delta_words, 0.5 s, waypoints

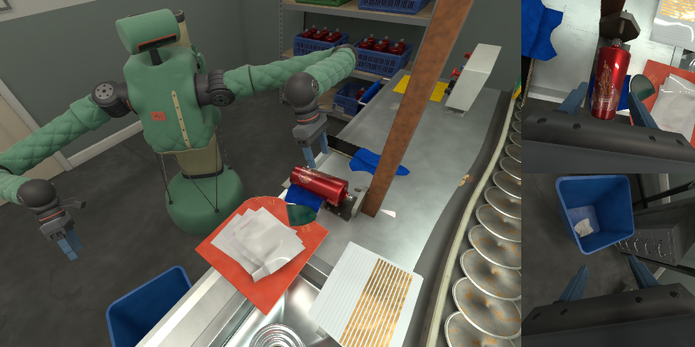R -629 701 387, 30 84 -45, 47 -54 -70, 70. L 144 511 569, 28 93 -24, -62 -2 -78, 70. Camera 1441, -4 71 70, 100 6 0

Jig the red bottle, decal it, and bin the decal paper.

R right 0 tipaway 0 L left 6 up 9 away 1 tipaway 1 tipright 1 open 5
